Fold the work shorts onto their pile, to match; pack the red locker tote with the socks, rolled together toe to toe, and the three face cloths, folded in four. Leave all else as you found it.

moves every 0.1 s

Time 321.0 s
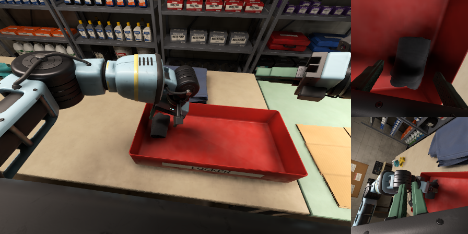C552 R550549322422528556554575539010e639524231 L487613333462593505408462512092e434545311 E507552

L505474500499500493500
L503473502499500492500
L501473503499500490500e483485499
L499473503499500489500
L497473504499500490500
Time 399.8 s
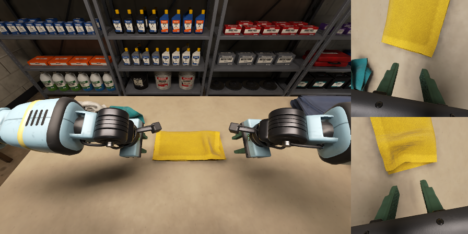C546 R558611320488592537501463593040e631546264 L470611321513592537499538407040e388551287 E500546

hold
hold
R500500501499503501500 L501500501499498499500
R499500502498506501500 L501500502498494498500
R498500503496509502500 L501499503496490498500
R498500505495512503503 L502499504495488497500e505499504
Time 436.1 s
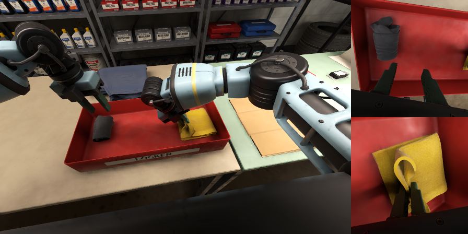C552 R513618335554584508583446513007e553547311 L436587326514599502599486500046e377545268 E491552

R499506500502500492500e480497497 L481497499501508501500
R499506500502500491500e478499496 L481497499501509501500
R499504500502500491500 L483497500501509501500
R500504500501500492500 L485499499500507501500
R500504500501500494500 L488499499500505501500
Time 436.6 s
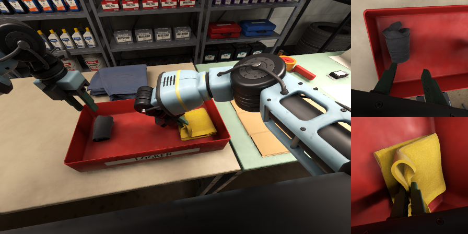C552 R512620335566575510574434512007e543548309 L427586325513599502598488485046e374544264 E491552

R500503500501500496500 L491499500501504501500
L495499500501503501500
R501501500500500499500 L498500500
R501501500
hold
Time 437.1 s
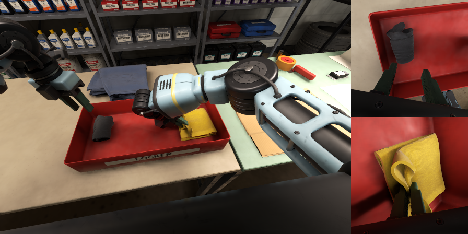C552 R512621335569572511571431511007e541549308 L424585325512599502597489481046e373544262 E491552

R500500500 L500500500
R500500500500500500505
R499499500
R498498500500500500506
R497498500
R498498500500500500508
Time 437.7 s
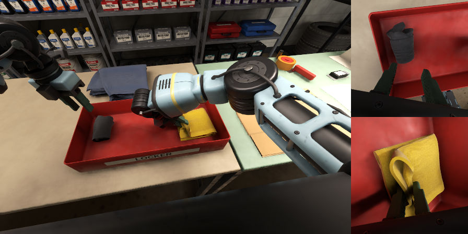C552 R512620335569572511571431511015e540549308 L424585325512599502597489481046e373544262 E491552

R498497499
R498498499500500500507
R497498500e495495499
R498498500e495494499 Le499496499
hold
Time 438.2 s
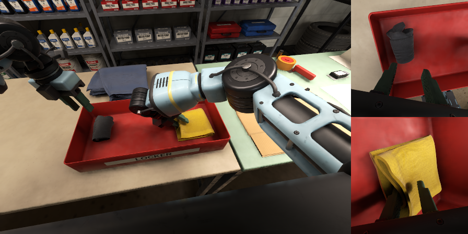C552 R511619335569572511571430511029e539547308 L424585325512599502597489481046e373543262 E491552

hold
hold
hold
R494500499
R487500497
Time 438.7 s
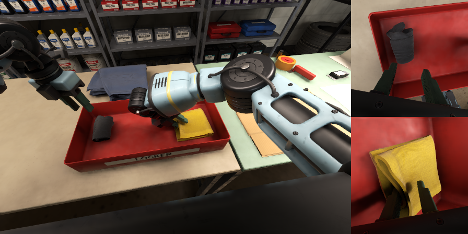C552 R509619335569572510571431511029e538547308 L424585325512599502597489481046e373543262 E491552

R480500496500500501500
R477499496500499502503
R480497497500499503500
R486496498499500504500
R492493499498500508500
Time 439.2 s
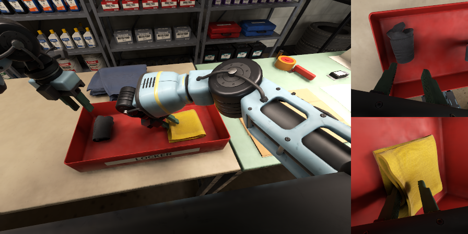C552 R500618333566575510574434512032e531548305 L424585325512599502597489481046e373543262 E491552

R497489501498500511500
R500483502498500513500
R499480502498500513504
R499478502498500513500
R500478502497500512500
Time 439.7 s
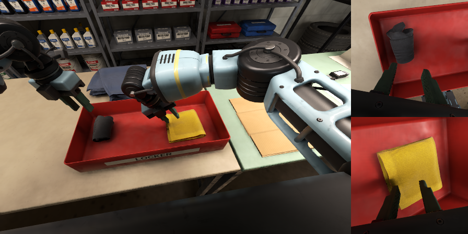C552 R499608334545589508588455514036e544540310 L424585325512599502597489481046e373543262 E491552

R502479503497498512500
R504480504496496511500
R506481504496494511500
R509481505497494511500
R511480505497495511503
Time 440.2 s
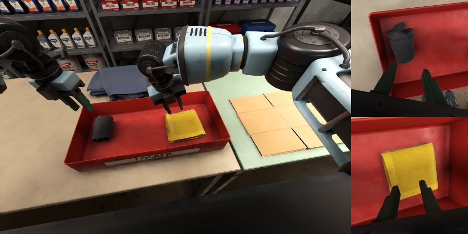C552 R502597336525597505594475524037e559534311 L424585325512599502597489481046e373543262 E491552

R513481505496495510500
R512483505497495509500
R511486504497496508500
R508489503498497506500
R506493503499498504500
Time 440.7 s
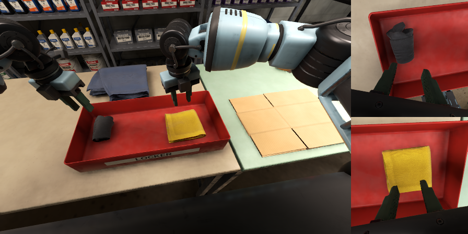C552 R507590338510599502594489532039e573532310 L424585325512599502597489481046e373543262 E491552

R503496501
hold
hold
hold
E507495
E522485
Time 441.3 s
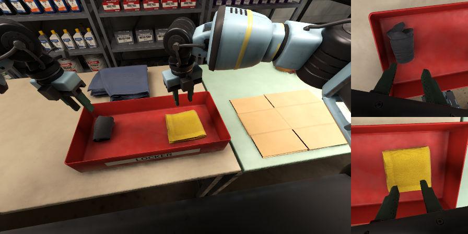C551 R510589338509600502595491531039e576532309 L425586326512599502597489479046e373543264 E492551

E536476
E536476
hold
hold
hold
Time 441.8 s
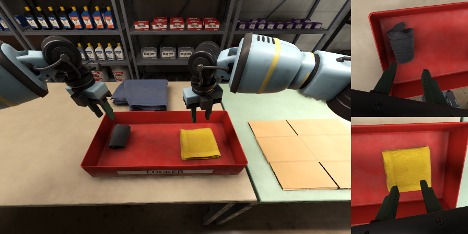C546 R524591334509600500598491518039e586534297 L439587334512599500593489466046e379545280 E500546

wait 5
B500501500
B500502500
B501504500
B501505500
B501506500
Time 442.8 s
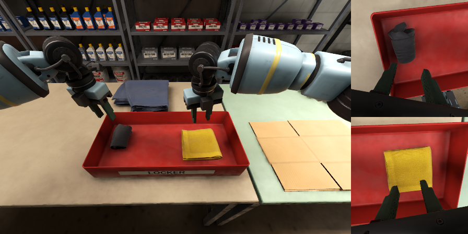C546 R524591334509600500598491518039e586534296 L440587334512599500593489466046e379545280 E500546

B501508500
B501509500
B501510500
B502511500
B502513500
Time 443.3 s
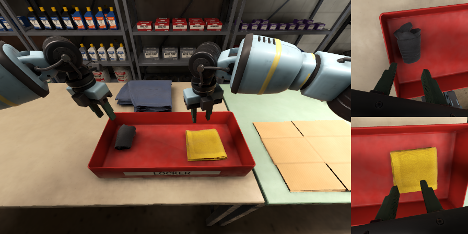C546 R525591334509600500598491518039e586534296 L440587334512599500593489466046e379545280 E500546

B502514500
B502515500
B502516500
B502517500
B503519500
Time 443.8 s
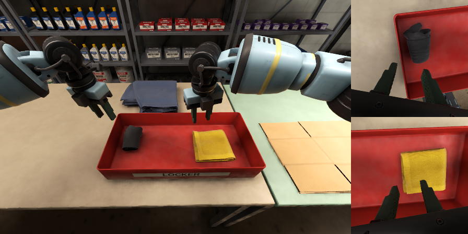C546 R525591334509600500598491518039e586534296 L440587334512599500593489466046e379545280 E500546

B503520500
B503521500
B503522500
B503523500
B503524500
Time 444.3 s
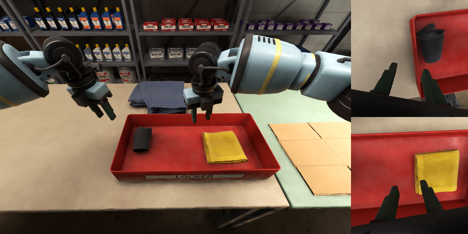C546 R524591334509600500598491518039e585534297 L440587334512599500593489466046e378545280 E500546

B504525501
B504526501
B504527500
B504529500
B504530500
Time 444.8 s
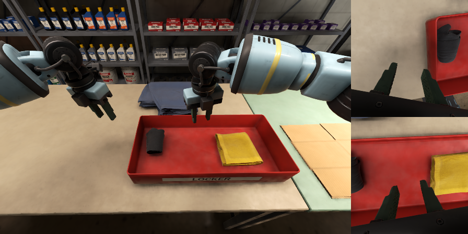C546 R524591334509600500598491518039e586534296 L440587334512599500593489466046e379545280 E500546

B504530500
B504531500
B505532500
B505532500
B505533500
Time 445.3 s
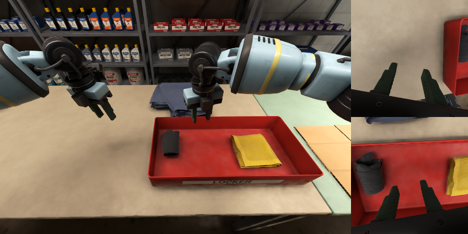C546 R525591334509600500598491518039e586534296 L440587334512599500593489466046e379545280 E500546

B505534500
B505535500
B505536500
B505537500
B505537500
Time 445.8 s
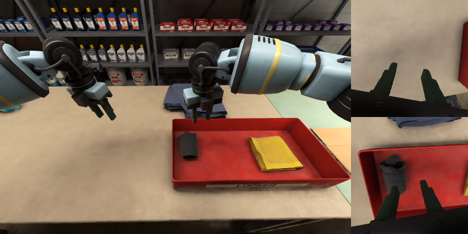C546 R525591334509600500598491518039e586534296 L440587334512599500593489466046e379545280 E500546

B505537501
B505538501
B505539500
B506539500
B506539500
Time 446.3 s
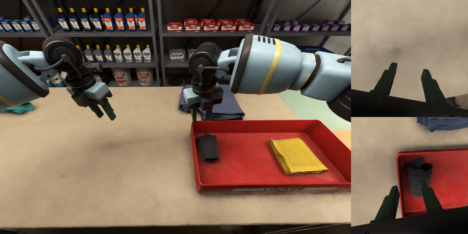C546 R525591334509600500598491518039e586534296 L440587334512599500593489466046e379545280 E500546

B506540500
B506541500
B506541500
B505541500
B505541500
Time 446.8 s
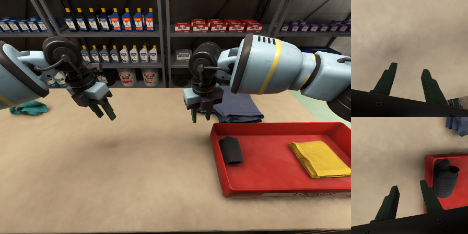C546 R525591334509600500598491518039e586534296 L440587334512599500593489466046e379545280 E500546

B506541500
B506542500
B506542501
B506542501
B506542500
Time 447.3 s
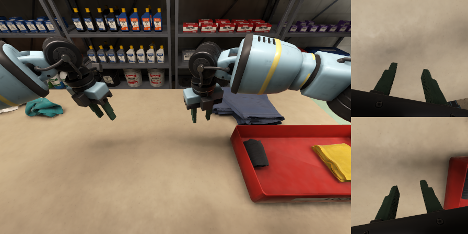C546 R525591334509600500598491518039e586534296 L440587334512599500593489466046e379545280 E500546

B506542500
B506542500
B506542500
B506542500
B506542500
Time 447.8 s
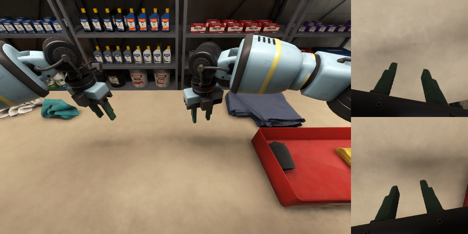C546 R525591334509600500598491518039e584534297 L440587334512599500593489466046e377545280 E500546

B506542500
B506542500
B506541501
B506541501
B506540500
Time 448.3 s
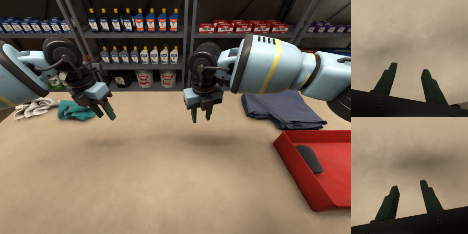C546 R525591334509600500598491518039e586534296 L440587334512599500593489466046e379545280 E500546

B505540500
B505540500
B506540500
B506539500
B505538500
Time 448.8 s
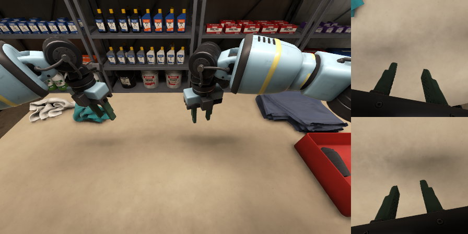C546 R525591334509600500598491518039e584534297 L440587334512599500593489466046e377545281 E500546

B505538500
B505537500
B505537500
B505536500
B505535500
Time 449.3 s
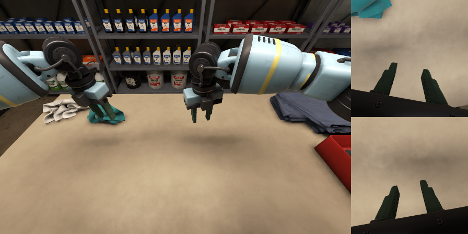C546 R525591334509600500598491518039e584534297 L440587334512599500593489466046e377545280 E500546

B505534501
B505534501
B505533500
B505532500
B505531500
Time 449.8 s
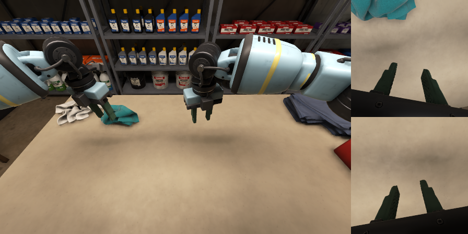C546 R525591334509600500598491518039e586534296 L440587334512599500593489466046e379545280 E500546

B504530500
B504530500
B504529500
B504528500
B504527500
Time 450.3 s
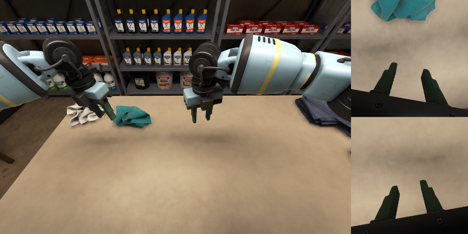C546 R525591334509600500598491518039e585534297 L440587334512599500593489466046e378545280 E500546

B504526500
B503524500
B503523500
B503522500
B503522500
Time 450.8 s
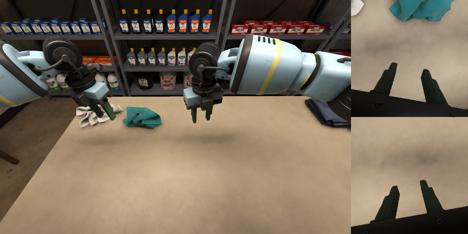C546 R525591334509600500598491518039e586534296 L440587334512599500593489466046e379545280 E500546

B503520500
B503519500
B503518500
B502517500
B502516500
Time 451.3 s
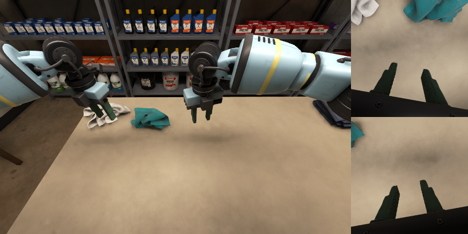C546 R525591334509600500598491518039e585534296 L440587334512599500593489466046e378545280 E500546

B502514501
B502513501
B502512500
B501511499
B501509500
